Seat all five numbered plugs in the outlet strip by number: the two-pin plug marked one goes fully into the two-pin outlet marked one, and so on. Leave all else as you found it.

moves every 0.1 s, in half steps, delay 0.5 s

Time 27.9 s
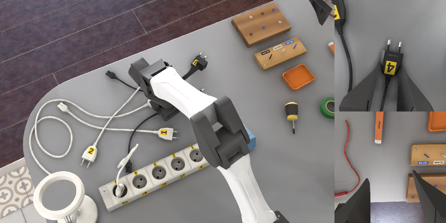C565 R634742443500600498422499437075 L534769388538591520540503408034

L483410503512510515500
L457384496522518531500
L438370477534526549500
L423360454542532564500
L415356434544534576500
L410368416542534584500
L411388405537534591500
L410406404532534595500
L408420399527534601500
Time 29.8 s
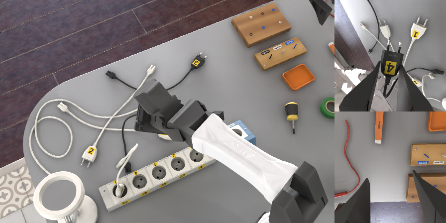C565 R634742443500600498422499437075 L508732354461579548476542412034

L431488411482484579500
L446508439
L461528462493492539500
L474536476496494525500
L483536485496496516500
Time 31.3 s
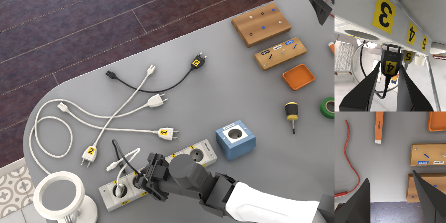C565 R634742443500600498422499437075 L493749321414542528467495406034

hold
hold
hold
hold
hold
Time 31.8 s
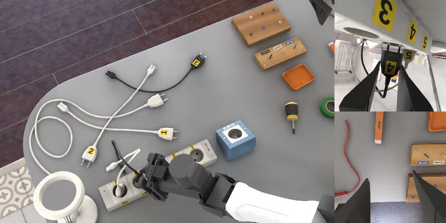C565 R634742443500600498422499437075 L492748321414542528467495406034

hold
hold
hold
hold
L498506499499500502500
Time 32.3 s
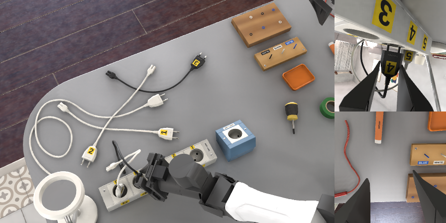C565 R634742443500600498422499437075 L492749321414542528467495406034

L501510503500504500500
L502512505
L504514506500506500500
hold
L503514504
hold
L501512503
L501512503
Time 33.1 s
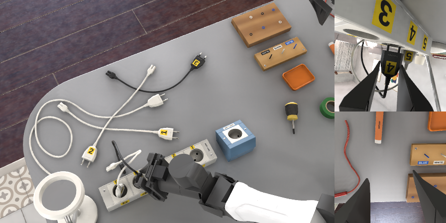C565 R634742443500600498422499437075 L492749321414542528467495406034

L502518501498502499500
L511532497496502494500
L519546494493502487500
L522546493
L522544493493502487500
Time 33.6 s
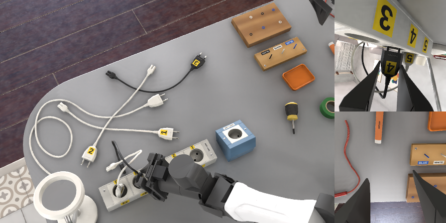C565 R634742443500600498422499437075 L493750321414542529466496406034

hold
hold
L535562484489502478500
L554590478483502467500
L583630461475502452500
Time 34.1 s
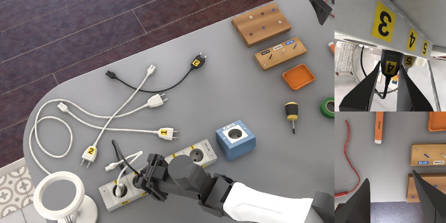C565 R634742443500600498422499437075 L493751321415543529465495406034

L616670445467504434500
L654704423457504417500
L697736400445504396500
L752762366433504372500
L805786334421504347500
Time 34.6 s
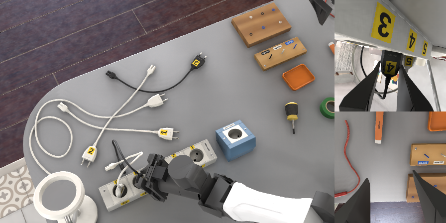C565 R634742443500600498422499437075 L493752322415544529465496406034

L823788324415504340500
L821778329418504344500
L779750357429504363500
L728720387441504387500
L675686412453504411500
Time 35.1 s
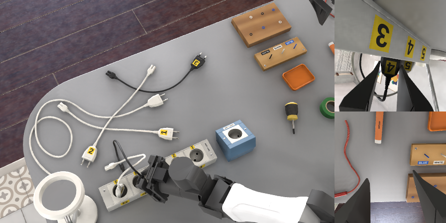C565 R634742443500600498422499437075 L495757321417547529465495406034

L625646436466502435500
L580598458479502458500
L539548482490500479500
L503492499504500502500
L478448513512500520500
L462414521519498532500
L455396526523498539500
L475434519516500526500
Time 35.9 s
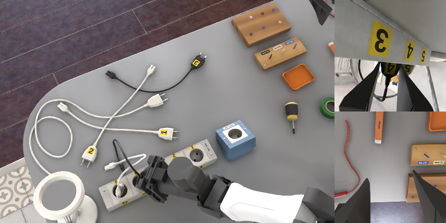C565 R634742443500600498422499437075 L494756321416545529465495407034

L495480509507500508500
L499490506504500505500
L501492507
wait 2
L499490506503500504510
L502490505502500501500
L515494497496498494500
L532492485493496487500
L552480473485498486500
L562460466475502487500
L547426474460514491500
L524396488441528492500
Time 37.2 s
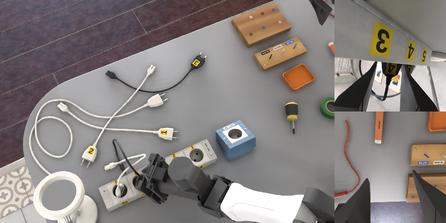C565 R634742443500600498422499437075 L493755322415543530465495407044

L492382512426542491500
L470382536413556489490
L452410568404568485500
L445452591397578477500
L436494600389580475500
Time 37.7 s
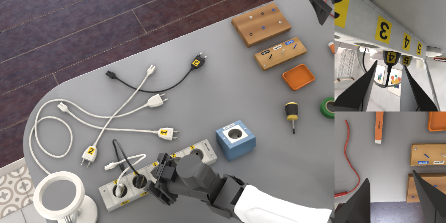C565 R634742443500600498422499437075 L499747320417548528462488408044

L427522600383580474500
L417544592379582477500
L410556580376582479500
L406570557373582480500
L406580535371580479500
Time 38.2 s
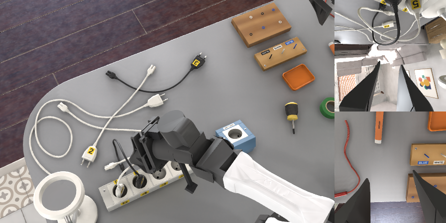C565 R634742443500600498422499437075 L489726334427561531437457435034

L419592513372580473500
L434602498377576469500
L456604484387570462500
L477602479397564461500
L496594478414554463500
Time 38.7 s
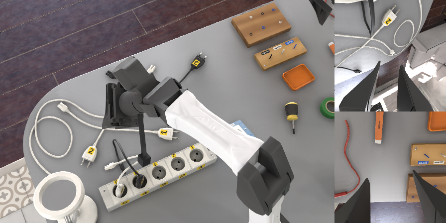C565 R634742443500600498422499437075 L471733352442580516419442495034

L506584480430544466500
L512578481445532472500
L513574484460524477500
L511560488
L507544490480510490500
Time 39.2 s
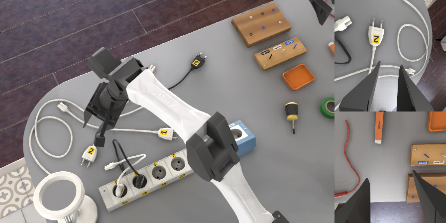C565 R634742443500600498422499437075 L461750354455588488420466549034

hold
hold
L504536497490500497500
L502546496494496499500
L497556492494494499500
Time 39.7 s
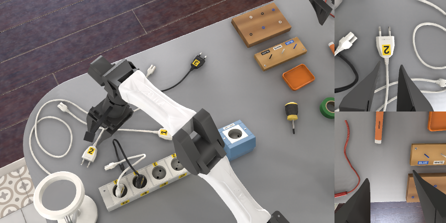C565 R634742443500600498422499437075 L462760352463589475424487564034

L496560487494492499500
L495560484
L497558483
L498552486
L499544488494496499491
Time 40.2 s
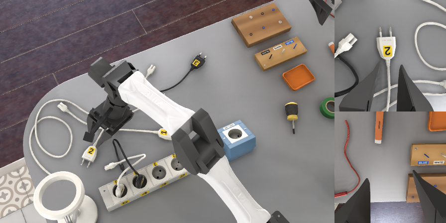C565 R634742443500600498422499437075 L462762352464589473424489564034

L496544491
L497548492
L497550492496496500475
hold
hold
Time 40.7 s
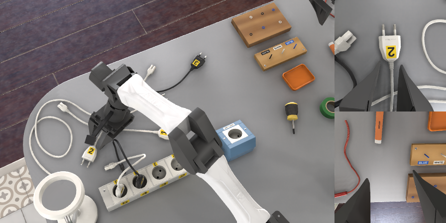C565 R634742443500600498422499437075 L462767351465589472423490563025

hold
hold
hold
L498492490498496499500
L498436490503494504500
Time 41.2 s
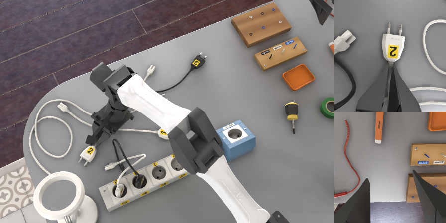C565 R634742443500600498422499437075 L462767351464589471423489563008

L494392504510488516500
L493354519520482531500
L496330529535474545500
L510322534546466555500
L521312533558462563500
L528306541568460569500
L531312540576458570500
L530320538583456567500
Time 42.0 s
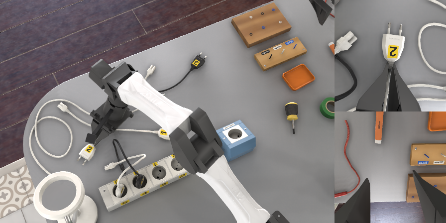C565 R634742443500600498422499437075 L461760352461588473421483560008

L531328532588456565500
L536336523593454561500
L546344515596454558500
L555354508601454554500
L565372500605452549500
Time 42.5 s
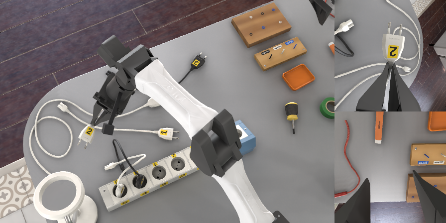C565 R634742443500600498422499437075 L465733357441580489423448537008

L575396489607452541500
L589432476609450533500
L600470461606448525500
L611514449604448517500
L619550439599450512500
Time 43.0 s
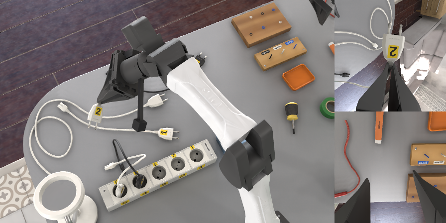C565 R634742443500600498422499437075 L473710360422562507438422493008

L619574433599452508500
L619588430599454508500
L614586430604458508500
L605578435606462512500
L590574443602470512500
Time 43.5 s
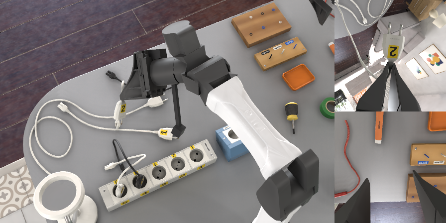C565 R634742443500600498422499437075 L489704354412546514455431444008

L572576451591476511500
L547582465
L526588480546486506500
L512580490529490504500
L504562497519492503500
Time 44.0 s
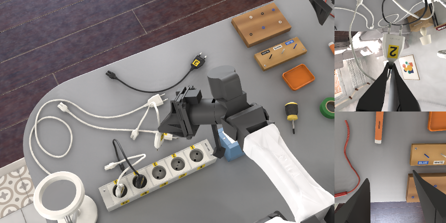C565 R634742443500600498422499437075 L511722341410540516468462413008

L499540502514494503500
L497522505
L497512505
hold
L499504502
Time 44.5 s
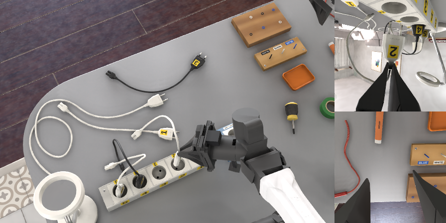C565 R634742443500600498422499437075 L519738333408534519475486404008

hold
hold
hold
hold
hold
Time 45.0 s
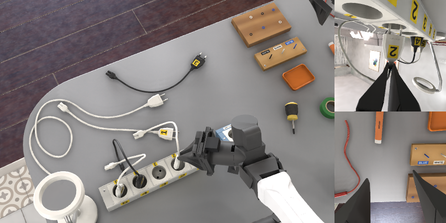C565 R634742443500600498422499437075 L519741334408533519476490403008

hold
hold
hold
hold
L501506498501498503500
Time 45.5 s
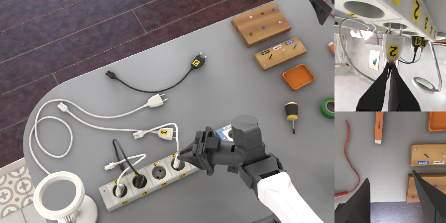C565 R634742443500600498422499437075 L519741334408533520476491403008

hold
hold
L501508498
L503512499502498501500
L503514499
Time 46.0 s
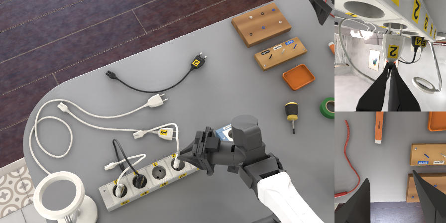C565 R634742443500600498422499437075 L519741334408533519476491403008

L503518499
hold
L502514501
L503514504503500499500
L505512507504502497500
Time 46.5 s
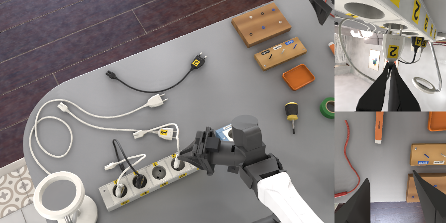C565 R634742443500600498422499437075 L519742334408533520476491403008

L504514509
L506518510502504496500
L510528507498504495500
L513536502495506493500
L513536500495506493500
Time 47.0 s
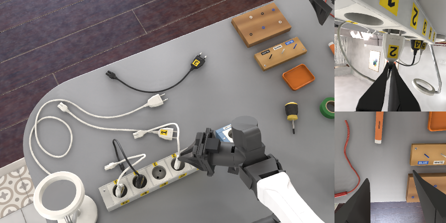C565 R634742443500600498422499437075 L520743334408534520476490403008

hold
L512532499495506493500
hold
hold
L514540489488506489500
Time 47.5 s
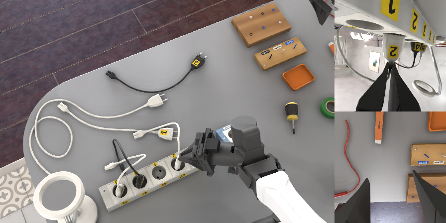C565 R634742443500600498422499437075 L520745334408534520476490404008

L516554477480508486500
L526580462471510478500
L539610446457514469500
L553638431446518461500
L568662411434520453500
L588692381415522441500
L608712346399524429500
L615716332395526424500
L612712328
L582664369419520443500
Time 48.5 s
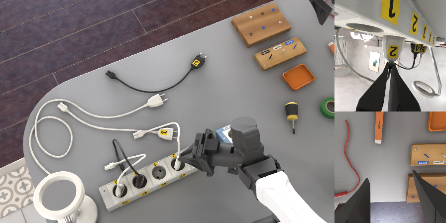C565 R634742443500600498422499437075 L520747334409536521474490404008

L547606421449512467500
L514540464481504488500
L487474500512496508500
L477442515525490517500
L474432520530488520500
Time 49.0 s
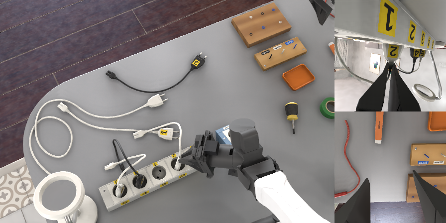C565 R634742443500600498422499437075 L521751334410539521473488405008

L481456515520492514500
L492486507508498506500
L495496504504500505500
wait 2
L496496503504500502516
L497494501502498501500
L508494488498494499500
L523492476493492496500
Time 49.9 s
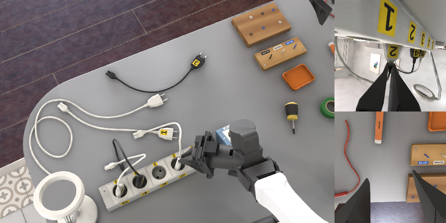C565 R634742443500600498422499437075 L520748334409536520475491404008

L542488470488496492500
L559476472484500487500
L563458487482506473500
L558446500476508459500
L538436513474500442500
L522436527473494426500
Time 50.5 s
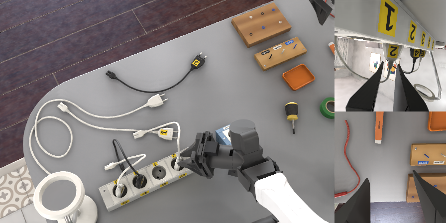C565 R634742443500600498422499437075 L521749333409537520475490404024

L504452540473486412500
L489468544477478401500
L478490547483470393500
L471508548488464386500
L468526544494458380500
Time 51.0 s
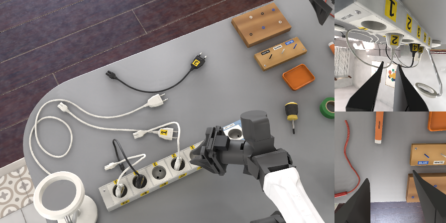C565 R634742443500600498422499437075 L528739336415549521470488405024

L468540540499454378500
L468556540507452380500
L469572538513452386500
L469598534515454395500
L473626531516456407500
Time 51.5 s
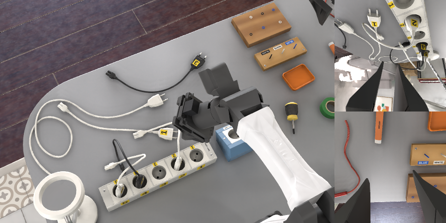C565 R634742443500600498422499437075 L518731347443582506480493402024

L491644527514458420500
L514648530514460433500
L541612548517458448500
L560572567519454463500
L569542585520448474500
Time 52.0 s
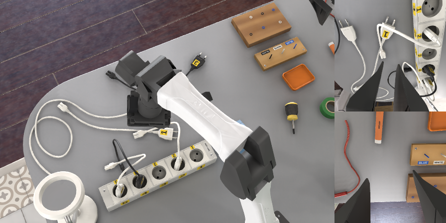C565 R634742443500600498422499437075 L506741355493600502504502400024

L572524597518444482500
L575508603517446489500
L572494606518448496500
L577498604516454495500
L570498596513460496500
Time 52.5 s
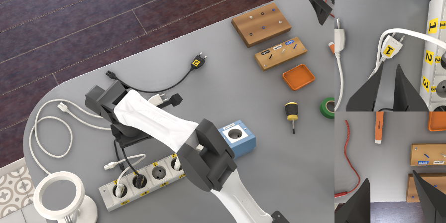C565 R634742443500600498422499437075 L509762357526596507525500403024

L554492584512466499500
L541486573
L528484564513480502500
L522484558
hold
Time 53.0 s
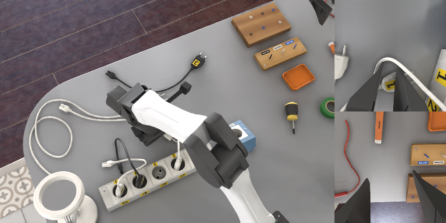C565 R634742443500600498422499437075 L523767369531594517547500412024

hold
hold
hold
L502476528515500505500
L493466505511504505500
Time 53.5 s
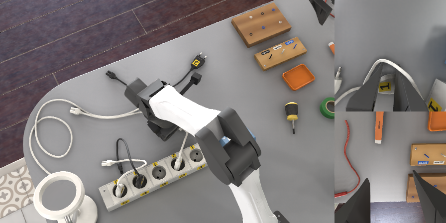C565 R634742443500600498422499437075 L529768374530594517556497417024

L480458487509508509500
L465454471507512513500
L449466454503516513500
L437478439499518511500
L427480431495518511500
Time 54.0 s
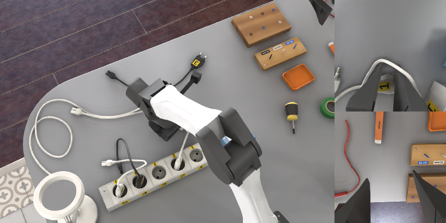C565 R634742443500600498422499437075 L530768374530594517558496418024

L422480429491518509500
L424476439489518508500
L426474451487518507516
L432478470488518505500
L439482487488516505500
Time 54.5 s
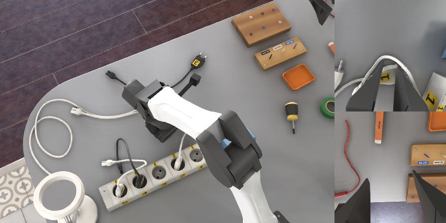C565 R634742443500600498422499437075 L525764369528594517554499416024

L453488503491516504500
L471496512492514503500
L487502512493512501500
L497508505
hold
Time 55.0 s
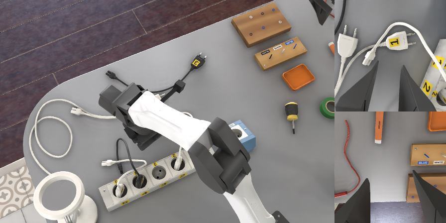C565 R634742443500600498422499437075 L510759363523596515549502413040

hold
L507514499492514498488
L509520500491522500500
L510526507490532502500
L511534514491540504500
